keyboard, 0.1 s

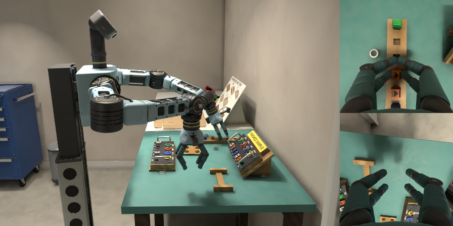R 67 450 964, 0 100 0, -100 0 -8, 38, tips 18 -27 131, 19 27 131, -19 26 131, -19 -26 131. L 269 518 1456, 42 91 0, -1 0 -100, 0, tips 19 9 127, 19 -5 127, -19 -16 131, -19 17 130. Base. Camera 561, -1 26 97, 100 3 0

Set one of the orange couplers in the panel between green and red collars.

L> r6 thumb 0 2 0 ring 0 1 0
